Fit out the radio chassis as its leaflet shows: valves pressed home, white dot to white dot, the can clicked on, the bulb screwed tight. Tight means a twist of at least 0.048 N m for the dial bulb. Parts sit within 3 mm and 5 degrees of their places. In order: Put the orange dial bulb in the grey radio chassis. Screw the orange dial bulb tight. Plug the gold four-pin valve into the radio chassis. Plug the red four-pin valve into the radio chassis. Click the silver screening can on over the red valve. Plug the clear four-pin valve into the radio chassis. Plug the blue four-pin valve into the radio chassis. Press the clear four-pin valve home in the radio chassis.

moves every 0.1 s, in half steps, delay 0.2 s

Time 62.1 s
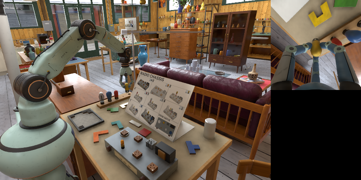C523 R476607540500600501414500551025t500480646i518510646m483510646e430504481

R486488375497590500500t500522488i470482479
R486488375497590500500
R488488375497590500500
R493490373497592500500
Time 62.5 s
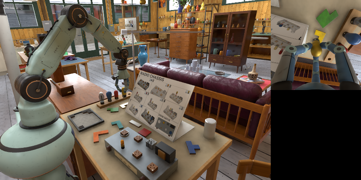C523 R473604512501600500466500594024t500480645i518510646m483510646e426488466

R501492375497592500500
R511492376497592500500
R524496376497594500500
R533498378498592499500
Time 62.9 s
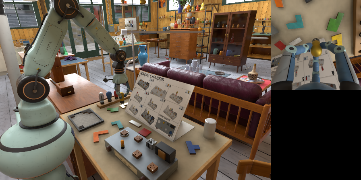C523 R473602485500600500534500594024t500480645i518510646m483510646e422479451

R539500381498592499500
R542500383497590500500
R543500382497590500500
R544500380497590497500
